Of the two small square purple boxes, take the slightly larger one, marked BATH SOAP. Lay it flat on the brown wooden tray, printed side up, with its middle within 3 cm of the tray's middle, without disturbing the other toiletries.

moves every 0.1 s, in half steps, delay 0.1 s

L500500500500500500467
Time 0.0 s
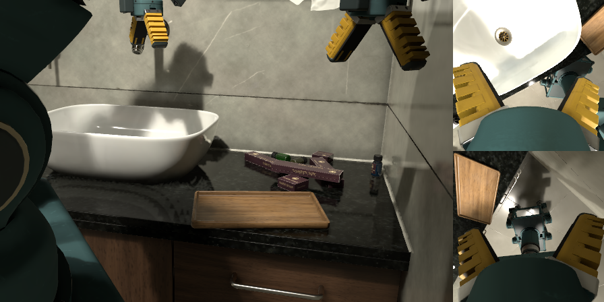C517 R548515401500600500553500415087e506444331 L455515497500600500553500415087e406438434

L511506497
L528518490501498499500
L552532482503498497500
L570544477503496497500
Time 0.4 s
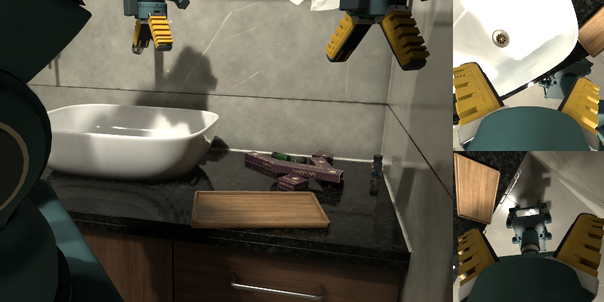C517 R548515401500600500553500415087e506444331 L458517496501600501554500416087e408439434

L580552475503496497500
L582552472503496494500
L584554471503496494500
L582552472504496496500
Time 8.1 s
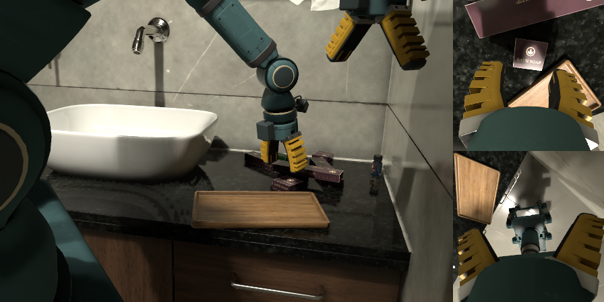C517 R548515401500600500553500415087e506444331 L531575475513599511565500424056e463474445

L516542512
L509536508
L504530504
L503522503
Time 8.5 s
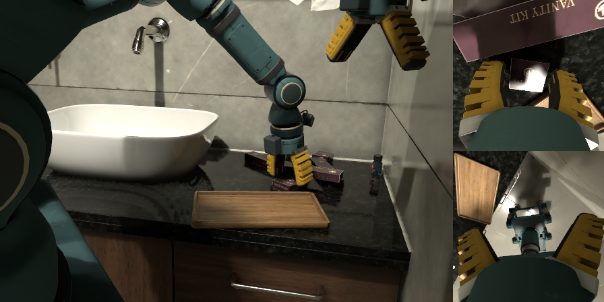C517 R548515401500600500553500415087e506444331 L535583477513599511564501423056e468482446

L501512501
hold
hold
L500500500
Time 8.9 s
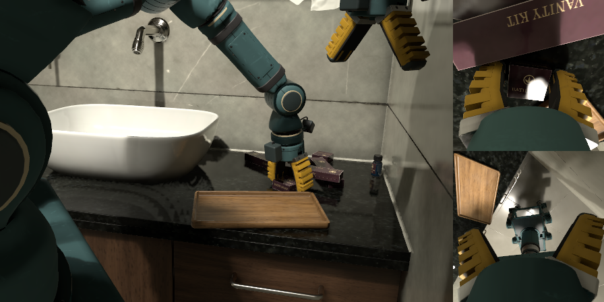C517 R548515401500600500553500415087e506444331 L535586478513598512564501424056e469484446

L500500500500500500460
L500500500500500500460
L500500500500500500460
hold
L500500500500500500460
L500500500500500500490
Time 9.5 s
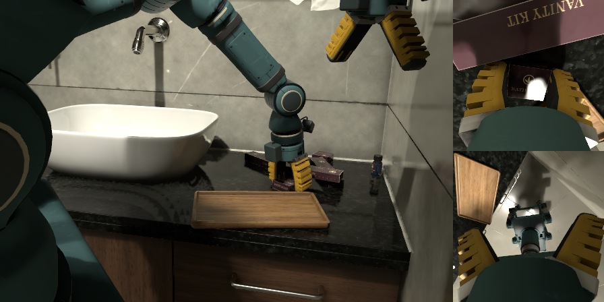C517 R548515401500600500553500415087e506444331 L535586478513598512564501424048e469484446

L500496500500500500490
L499476499500500500490
L495452490
L480444466
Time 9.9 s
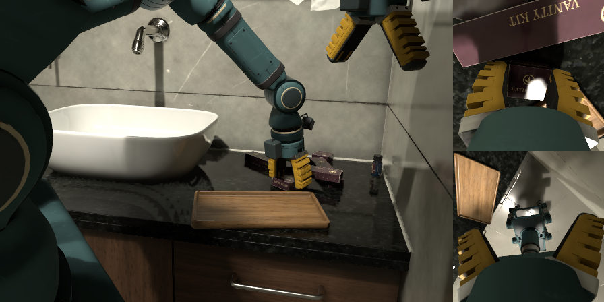C517 R548515401500600500553500415087e506444331 L535583478513598512564501424048e468483446

L463454439
L452474419
L448492412
L446506410
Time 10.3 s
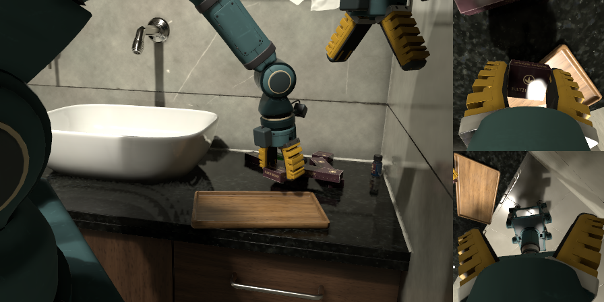C517 R548515401500600500553500415087e506444331 L527575464513598512564501423048e464469440

L448512415
L459516430
L469518448
L483512474
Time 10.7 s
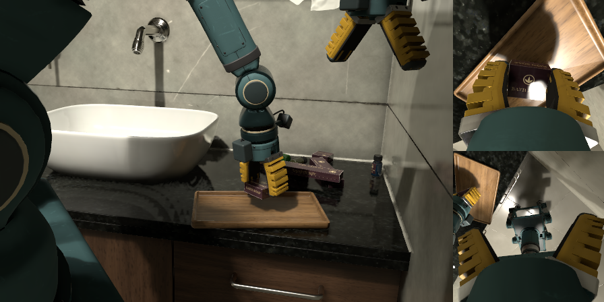C517 R548515401500600500553500415087e506444331 L517577448513598512564501424048e464460430

hold
hold
hold
L503512500
L503522500
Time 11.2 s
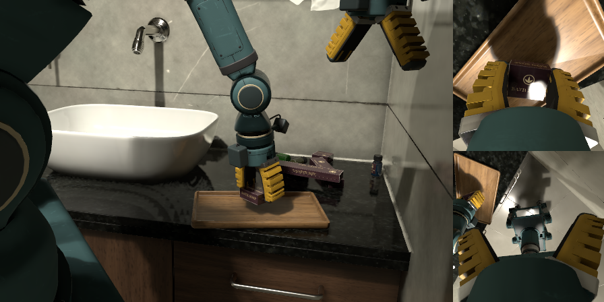C517 R548515401500600500553500415087e506444331 L516579446513598512564501424048e465459428

L500526500
L500522500
L501516499
L501514499
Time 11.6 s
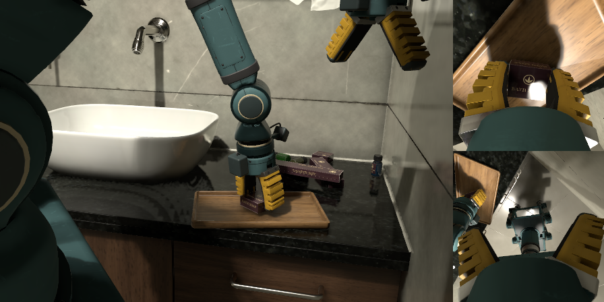C517 R548515401500600500553500415087e506444331 L516583446513598512564501424048e468462428

hold
hold
hold
hold
L500502500499500501514
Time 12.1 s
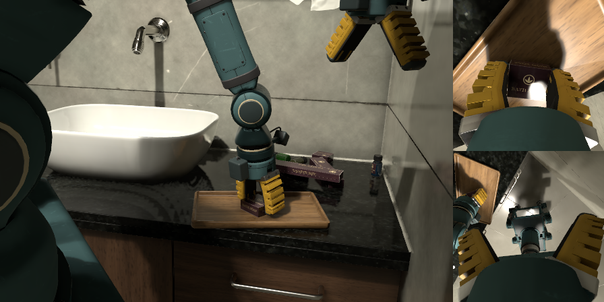C517 R548515401500600500553500415087e506444331 L516585446513598512564501424048e469463428

hold
hold
hold
hold
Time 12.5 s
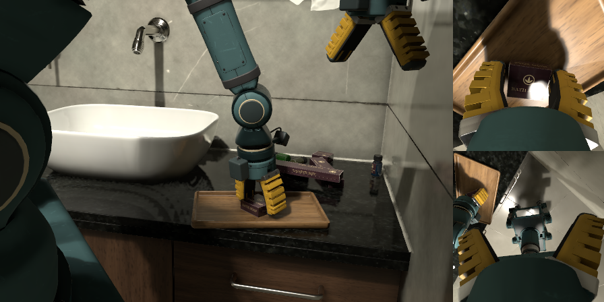C517 R548515401500600500553500415087e506444331 L516585446512599511564501424062e469464428

hold
L499488499e490492505
L496466496e476476503
L491442495e463458496
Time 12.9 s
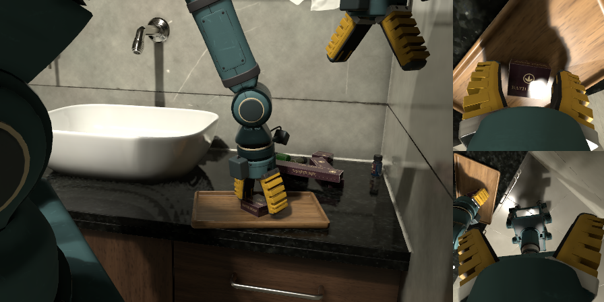C517 R548515401500600500553500415087e506444331 L516583445512599511564501424062e469463429

L487424488e451446491
L481416482e443442489
L476416481e439442487
L476422481e439448487
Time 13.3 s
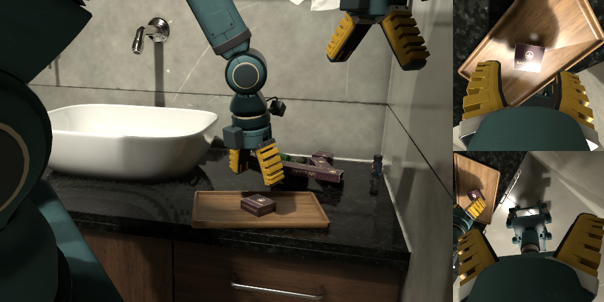C517 R548515401500600500553500415087e506444331 L513567443513599511564501423062e459453427

L479430481
L484454485
hold
hold
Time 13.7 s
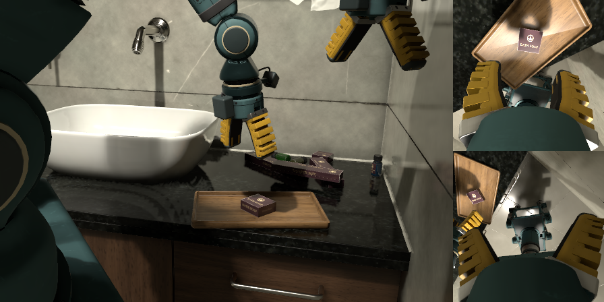C517 R548515401500600500553500415087e506444331 L509555439513599511564500424062e448444424

L500502500500500500500
L500500500
hold
hold
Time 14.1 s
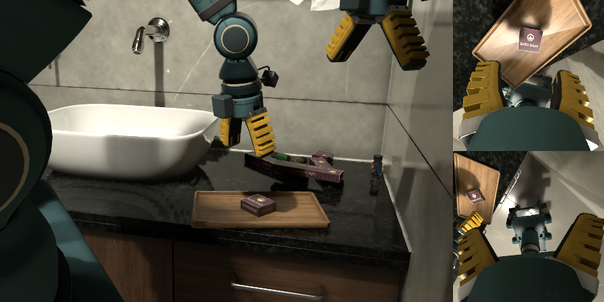C517 R548515401500600500553500415087e506444331 L509555439513599511564500424062e447443424

hold
hold
hold
hold
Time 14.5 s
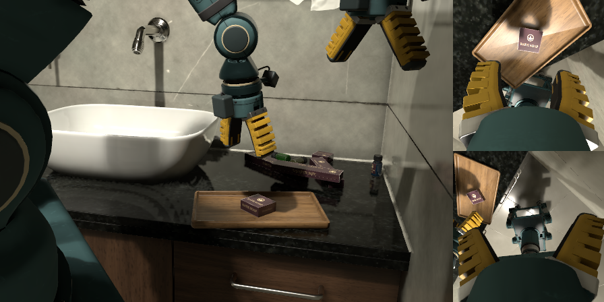C517 R548515401500600500553500415087e506444331 L509555439513599511564500424062e447443424

hold
hold
hold
hold
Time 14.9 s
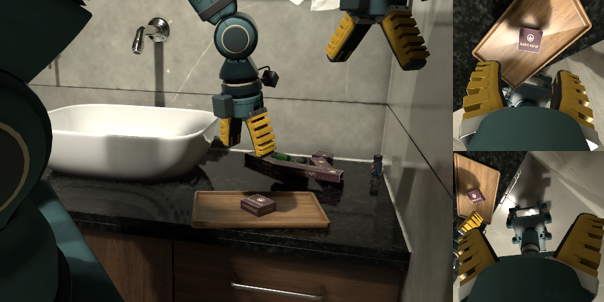C517 R548515401500600500553500415087e506444331 L509555439513599511564500424062e447443424

done
